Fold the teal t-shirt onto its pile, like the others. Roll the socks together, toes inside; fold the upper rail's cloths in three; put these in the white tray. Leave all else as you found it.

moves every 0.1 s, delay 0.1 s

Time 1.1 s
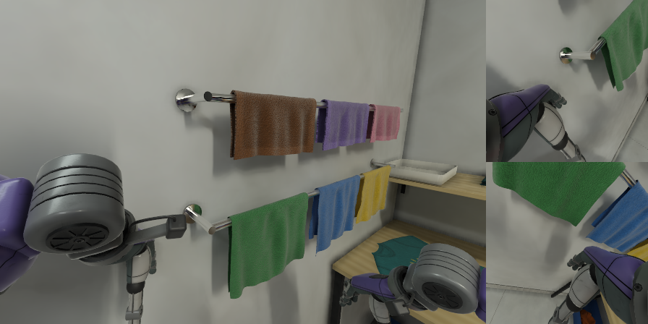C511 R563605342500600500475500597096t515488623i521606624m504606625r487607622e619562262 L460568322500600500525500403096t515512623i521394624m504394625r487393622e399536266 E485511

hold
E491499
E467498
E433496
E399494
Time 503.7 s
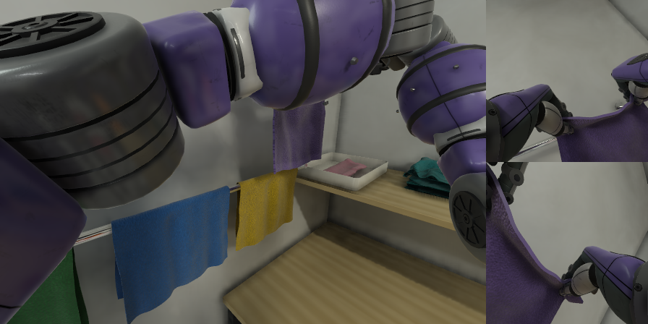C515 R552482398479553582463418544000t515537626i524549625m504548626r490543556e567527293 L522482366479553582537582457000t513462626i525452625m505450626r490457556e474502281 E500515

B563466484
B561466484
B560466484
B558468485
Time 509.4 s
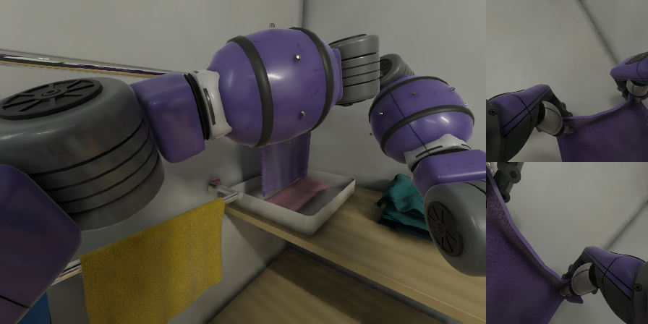C515 R546498407482559579458423548000t515537626i524549625m504548626r490543556e564530298 L516499374482559578542577451000t513462626i525452625m505450626r490457556e470509291 E500515

hold
R500501500499500499500 L500501499499500500500
R501503499498500499500 L501503499499500499500
R502504498498500499500 L502505498498500498500
R504506497498500498500 L503507497498500498500
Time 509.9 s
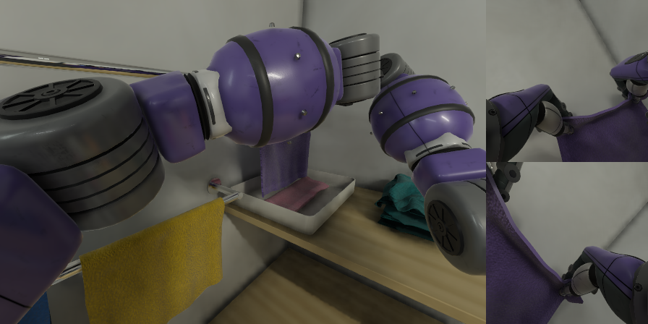C515 R546499407483560578458424549000t515537626i524549625m504548626r490543556e564529298 L516499374483560578542576451000t513462626i525452625m505450626r490457556e470509291 E500515

R504506496497500498500 L505506496497500498500
R505506496497500498500 L505506496497500498500e503498498
R505504495497500497500 L506505495497500498500
R506504495497500497500 L506504494497500498500
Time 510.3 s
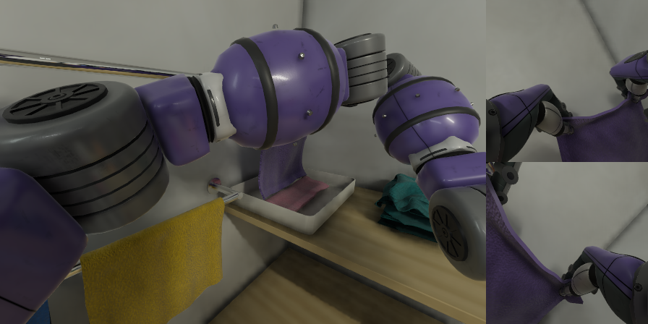C515 R548501405484564576456427552000t515537626i524549625m504548626r490543556e566531298 L518502372484564576544573448000t513462626i525452625m505450626r490457556e471510291 E500515

R507502494498500498500 L507503494497500497500
R507503494497500498500 L507503494497500497500
R507505494496500497500 L507504494497500497500
R507506494496500497500 L507506494496500497500e504498497
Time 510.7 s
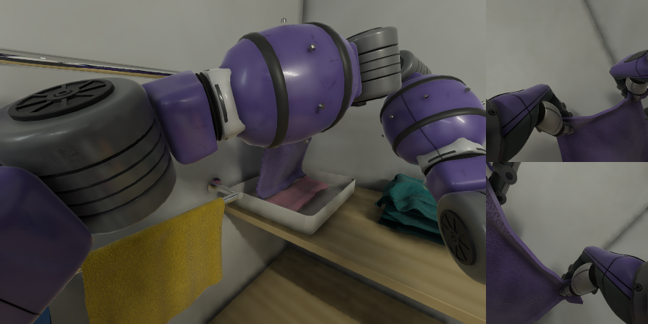C515 R551503403487567573453431555000t515537626i524549625m504548626r490543556e568532298 L521503370487567573547569445000t513462626i525452625m505450626r490457556e473509290 E500515

R508508494496500496500 L507508494496500497500e504495496
R507509494495500496500 L507508494495500496500e503496496
R507510494495500496500 L507510493495500496500e504498498
R507510494495500496500 L507509494495500496500e505499498
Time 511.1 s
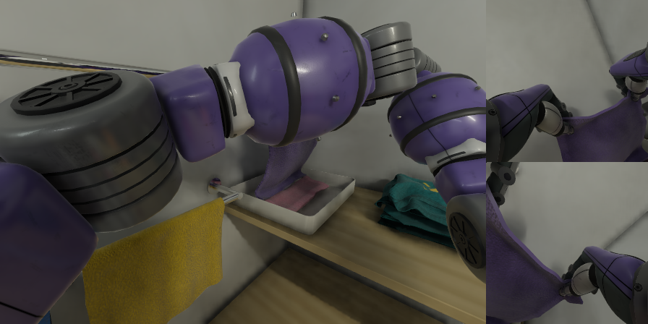C515 R554506400491572569450437559000t515537626i524549625m504548626r490543556e571532297 L524507367490572569550563441000t513462626i525452625m505450626r490457556e475508289 E500515

R507510494495500496500 L507509494495500496500e504498497
R507510494495500496500 L506509494495500496500e502497497
R507509494495500496500 L507509493495500496500e503499498
R507509494495500496500 L507510493495500496500e503498498
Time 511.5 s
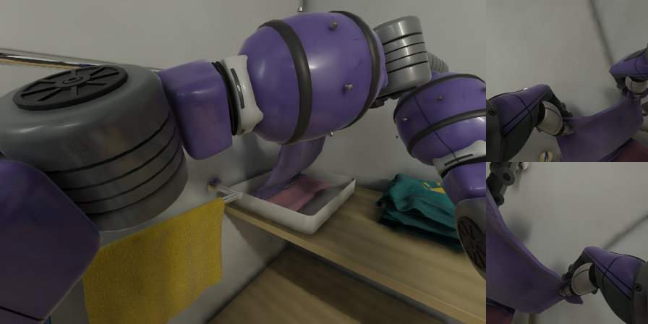C515 R557511397495577564446444563000t515537626i524549625m504548626r490543556e573533296 L527511364495577564554556437000t513463626i525452625m505450626r490457556e476507288 E500515

R507511494495500496500 L507511494495500496500e503499498
R507510494495500496500 L506509495495500496500e503499498
R507510494495500495500 L507510494495500495500e502501499
R506508494495500495500 L507508494495500496500
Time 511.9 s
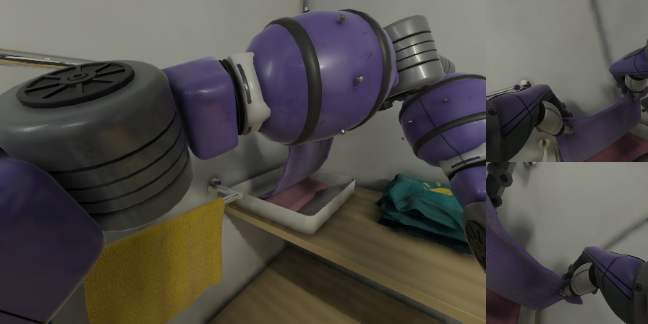C515 R560515395499581558443452567000t515537626i524549625m504548625r490543556e575534296 L530515362499581558557548433000t513463626i525452625m505450626r490457556e478507287 E500515

R505507495496500497500 L506508495496500497500
R504506497497500498500 L504506497497500498500
R503504498 L502503498498500498500e500498499
R501501499 Le499496498
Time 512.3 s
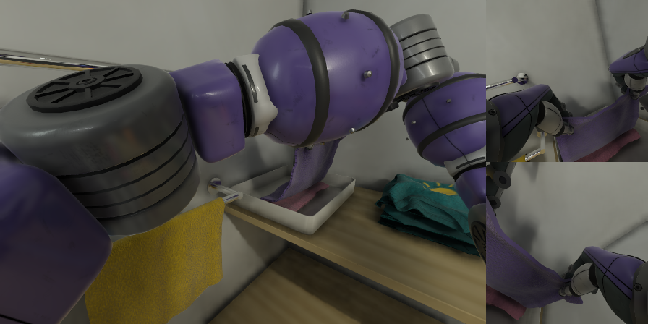C515 R563518392504584553441459569000t515537626i524549625m504548625r490543556e576534295 L533518359503584554559542431000t513463626i525452625m505450626r490457556e479508287 E500515

L499500500500500500500
hold
hold
L500499500
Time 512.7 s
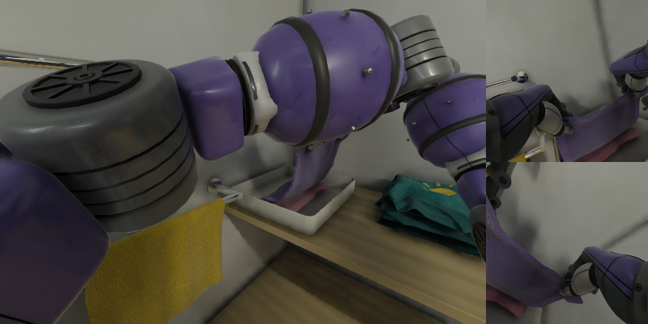C515 R563519392504585553441459570000t515537626i524549625m504548625r490543556e576534295 L533519359504585553559541431000t513463626i525452625m505450626r490457556e479507287 E500515

hold
hold
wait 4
R498501502 L498501502
R495501504499500499500 L496501504499500499500
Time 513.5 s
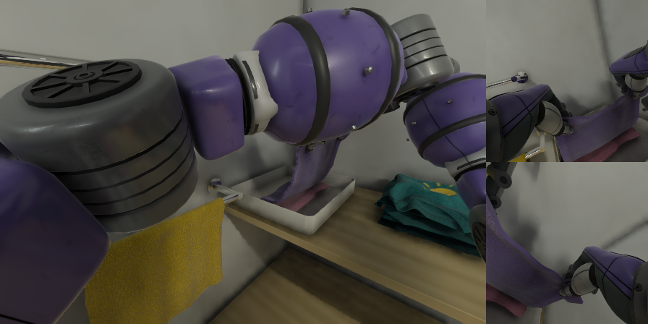C515 R563519392504585553441459570000t515537626i524549625m504548625r490543556e576534295 L533519359504585553559541431000t513463626i525452625m505450626r490457556e479507287 E500515

R492502507498500498500 L492502507
R491502509 L490502508498500499500
R490504509499500499500 L490504508498500499500
R491504508499500499500 L490504509
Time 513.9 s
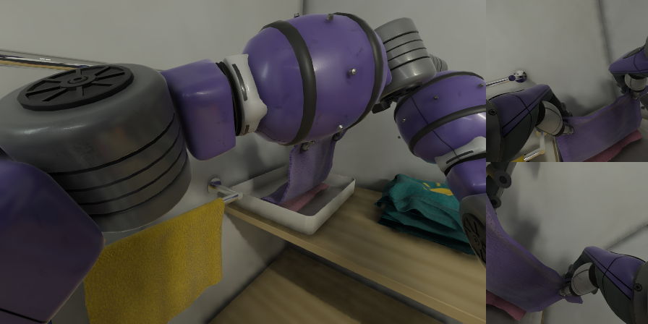C515 R560519395505586551440461570000t515537626i524549625m504548625r490543556e572531296 L530520362505586552560539430000t513463626i525452625m505450626r490457556e477508288 E500515

R491506508 L491506508
R491507508 L491507508
R490508508501500500500 L491509508
R491510508501500501500 L491510508501500500500
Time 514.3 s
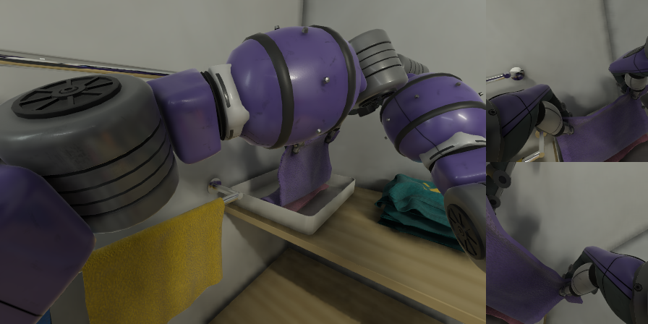C515 R556522398506586551440463571000t515537626i524549625m504548625r490543556e568529297 L526522365505586551560538430000t513463626i525452625m505450626r490457556e473509290 E500515

R491512509502500501500 L490511508502500501500
R491512508502500501500 L490512508
R490512508502500501500 L491513508501500501500
R491512508501500502500 L491512508501500501500
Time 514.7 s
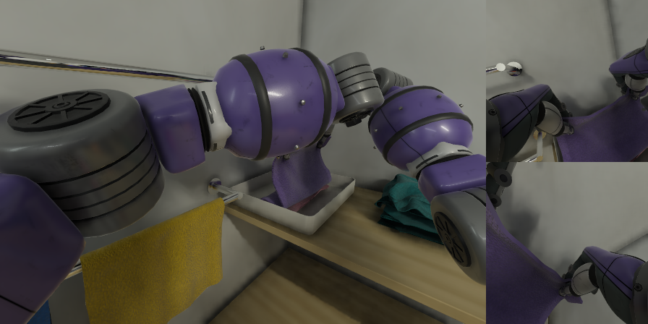C515 R552526402505585552440461570000t515537626i524549625m504548625r490543556e566532298 L522527369505585552560540430000t513463626i525452625m505450626r490457556e469512292 E500515

R491513508501500502500 L491512508501500502500
R492512508 L491512508502500502500
R491512508502500501500 L491511508
R491512508502500501500 L491512508501500501500
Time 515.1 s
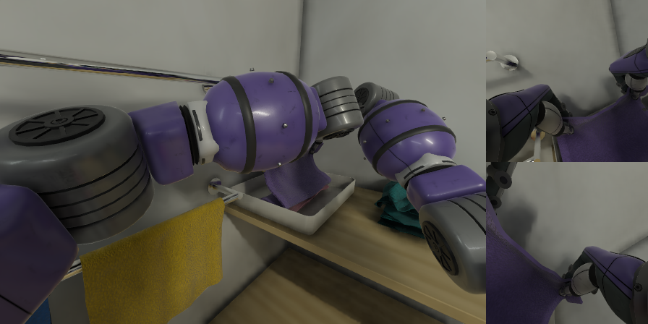C515 R548531405503584554441458569000t515537626i524549625m504548625r490543556e564534299 L518532372503584554559542431000t513463626i525452625m505450626r490457556e466515294 E500515

R491512508502500501500 L491512508501500501500e492503502
R491512508501500501500 L491512508502500501500
R491512508501500501500 L491511507502500501500
R491511508502500501500 L491512507501500501500
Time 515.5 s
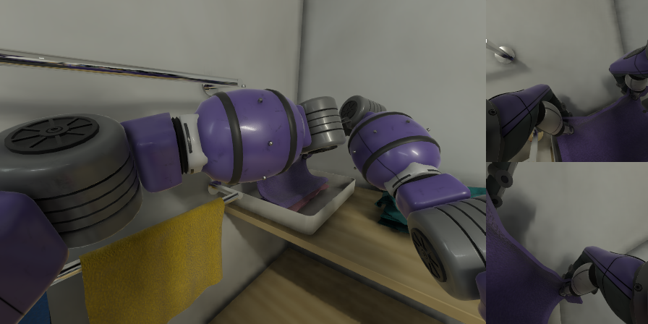C515 R545536408502583556442455568000t515537626i524549625m504548625r490543556e562537300 L515536375502583556558545432000t513463626i525452625m505450626r490457556e462516295 E500515

R493510506 L493509506501500501500
R495508504501500501500 L495507505
R499504501499500500500 L499504501500500500500
R503502498498500499500 L502502498498500499500
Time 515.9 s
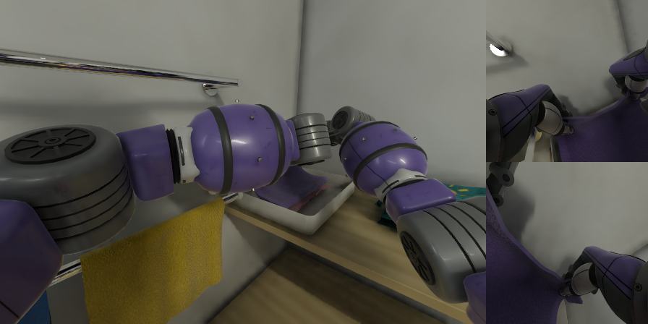C515 R541540411501582557442453567000t515537626i524549625m504548625r490543556e559538300 L512540378500582557558547433000t513463626i525452625m505450626r490457556e460519297 E500515

R506501495497500497500 L506502494496500497500
R508503493496500496500 L508503493495500496500
R508503493495500496500 L509503493495500496500
R508504493495500496500 L508504493495500496500
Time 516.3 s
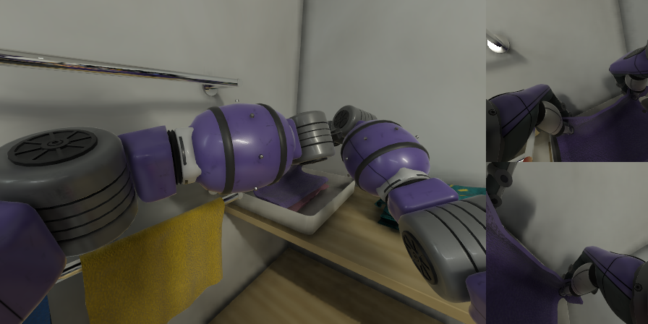C515 R543541409503584554441458569000t515537626i524549625m504548625r490543556e560538300 L514542376503584553559541431000t513463626i525452625m505450626r490457556e461519297 E500515

R508505493495500496500 L507505493496500496500
R508505494495500496500 L507505494496500496500
R507506494496500496500 L507506494496500497500
R507506494496500497500 L507506494496500497500
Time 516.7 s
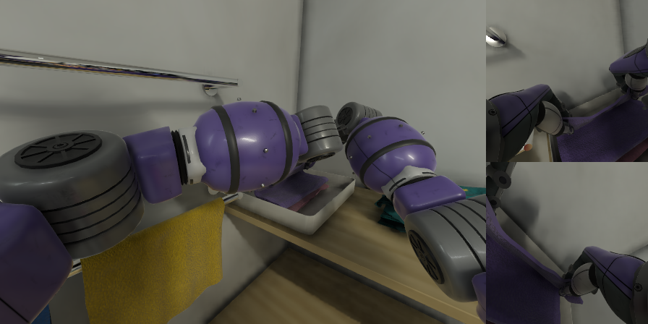C515 R547543406508587548439467572000t515537626i524549625m504548625r490543556e561537300 L517544373508587548561534429000t513463626i525452625m505450626r490457556e462520297 E500515

R507507494496500497500 L507506494496500497500
R507506494496500497500 L507506494496500496500
R507508494496500497500 L507507494496500496500
R507508494496500497500 L506507494496500497500
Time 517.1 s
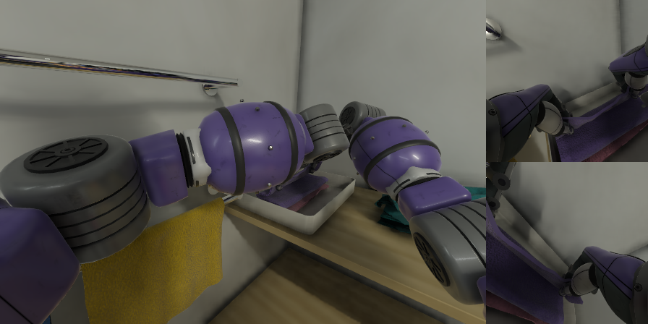C515 R550547403513590542437474573000t515537627i524549625m504548625r490543556e564538299 L520547370513590542563525427000t513463626i525452625m505450626r490457556e464522297 E500515

R506507495496500497500 L506507494496500498500
R506507495496500497500 L506508495497500497500
R505506496497500497500 L505506496497500497500
R503505497498500498500 L503504497
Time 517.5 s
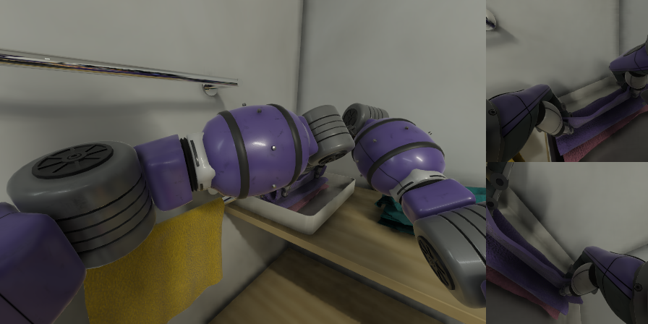C515 R553549401516591538436480575000t515537627i524549625m504548625r490543556e564538299 L523550368516591538564520426000t513463626i525452625m505450626r490457556e464523297 E500515

R502502498 L502502498
R501501499
hold
hold
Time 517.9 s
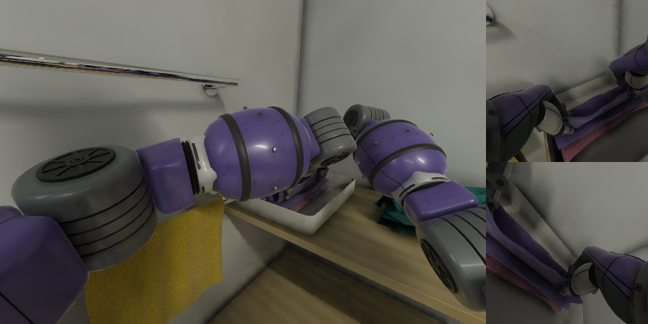C515 R554551400518591536436483575000t515537627i524549625m504548625r490543556e565539299 L524551367518591537564518425000t513463626i525452625m505450626r490457556e465523297 E500515

R501500500i498493497 L501500499
R502499499t501515495i500502500m502500498r500499502 L502499499t503486495i499500500m501501498r500501502
R503498498t500495498i501515501m502515500r500498506 L502498498t502505499i501486502m501485500r500502506
R502498497t499483498i502525501m502529501r500499507 L502497498t502520499i501475501m501476501r500501507
R502498497t498478499i500522499m501524500r500500507 L502497497t501524499i499474499m500480500r500500507
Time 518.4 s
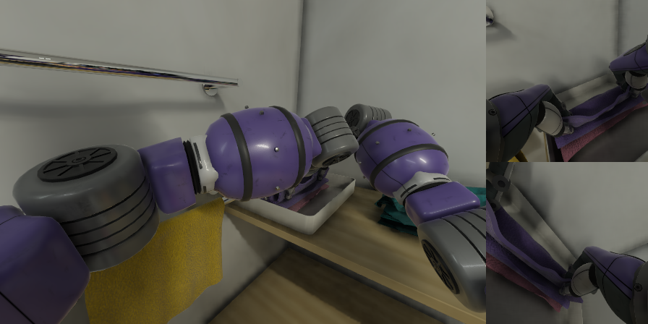C515 R555550400518591536436483575004t516538625i524557627m506556625r490541560e566540299 L525550367518591537564518425004t515463625i525445626m506442625r490459560e465523297 E500515

R502498498i499514499m500515500r500499505 L503498497t500517500i499484499m500486500r500501505e502494498
R503497498 L503498498t500506499i499493499m500494499e502495498
R503497498m500501500 L503497498
R503498498 L503498498t500499500
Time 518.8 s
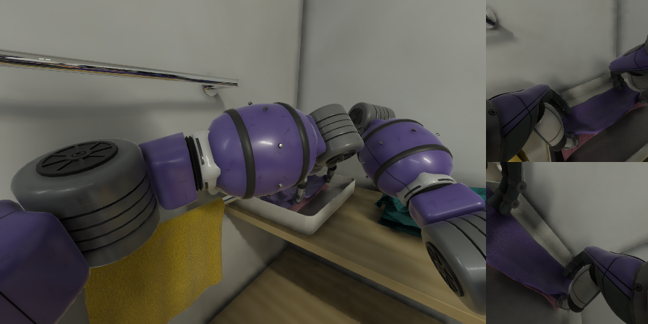C515 R556549399518591537436483575043t515518625i524575626m506576625r490540566e567540299 L526549366518591537564518426044t515483625i524424625m506424625r490460566e466522297 E500515

R502497498 L503497497
R503497497 L503497497
R504497496 L503497497
R504496496501500501500 L504496497
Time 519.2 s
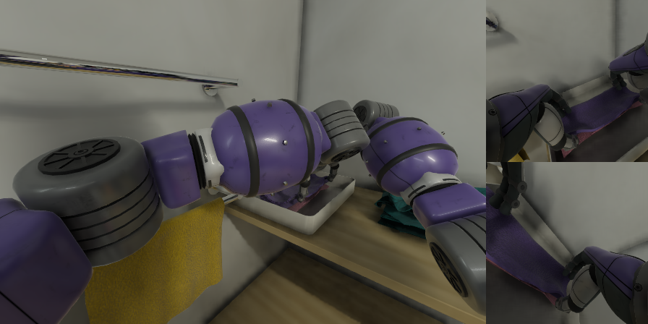C515 R557548398518591536436483575044t515517625i524576626m506576625r490540566e568540298 L527548365518591537564518425044t515483625i524424625m506423625r490460566e467521296 E500515

R503494497 L504494497501500501500
R504491497502500502500 L504491497503500503500
R504487496504500504500 L504488496504500504500
R504485497505500505500 L504484496504500505500
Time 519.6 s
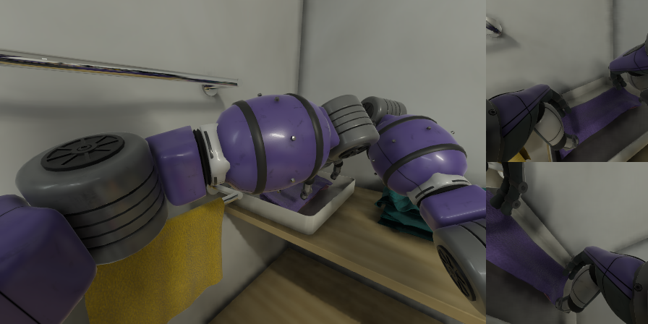C515 R558546396516591538436480575044t515517625i524576626m506576625r490540566e570541298 L528546363516591539564520426044t515482625i524424625m506423625r490460566e469520295 E500515

R503481498505500506500 L503480497505500506500
R502480498505500507500 L502480499506500506500
R501481499505500506500 L501482499505500506500
R501486500504500505500 L500485500504500505500
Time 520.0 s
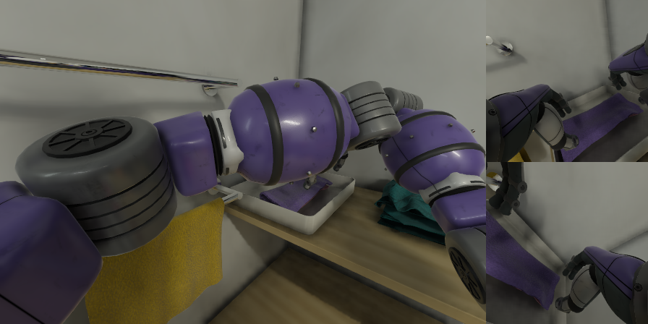C515 R559538396509589545439470573044t515517625i524576626m506576625r490540566e573542297 L529538363509589545562530427044t515482625i524424625m506423625r490460566e472516293 E500515

R500489500504500503500 L500490500503500504500
R500495500502500502500 L500495500502500502500
hold
hold
